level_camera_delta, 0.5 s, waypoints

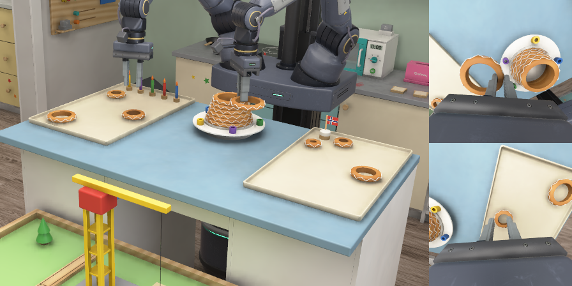R -220 572 1811, -2 99 -10, -98 0 17, 27. L 104 556 1679, 0 100 0, -31 0 95, 14. Base. Camera 704, 2 39 92, 100 -5 0

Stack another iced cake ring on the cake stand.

R376541495493501501500 L468505613501502499495 B500500500
